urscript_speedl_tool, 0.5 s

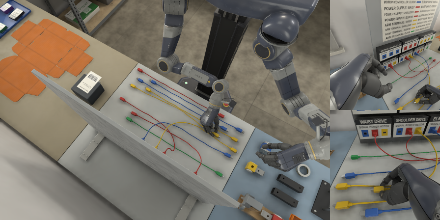R 217 1039 304, 34 80 -49, -83 0 -56, 0, tips 13 36 124, 20 58 126, 7 44 69, -10 40 61, -21 40 55. L 333 785 161, -50 79 36, 73 16 67, 12, tips 15 -28 124, 15 -66 125, 7 -44 74, -10 -40 66, -21 -39 60. Base. Camera 1056, -2 92 38, 100 3 0

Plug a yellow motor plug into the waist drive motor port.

speedl(in_tool([0.024, 0.001, -0.033, 0.00, 0.00, 0.00]), a=5) # right
rq_move(255) # right
set_thumb([0.000, 0.000, 0.000]) # right
set_index([0.000, 0.000, 0.000]) # right
set_middle([0.000, 0.001, -0.009]) # right
set_ring([0.000, 0.002, -0.008]) # right
set_little([-0.001, 0.000, -0.004]) # right
speedl(in_tool([0.000, 0.000, 0.000, 0.00, 0.00, 0.00]), a=5) # left
rq_move(224) # left
set_thumb([0.000, 0.000, 0.000]) # left
set_index([0.000, 0.000, 0.000]) # left
set_middle([0.000, 0.000, 0.000]) # left
set_ring([0.000, 0.000, 0.000]) # left
set_little([0.000, 0.000, 0.000]) # left
set_base([0.000, 0.000, 0.000])
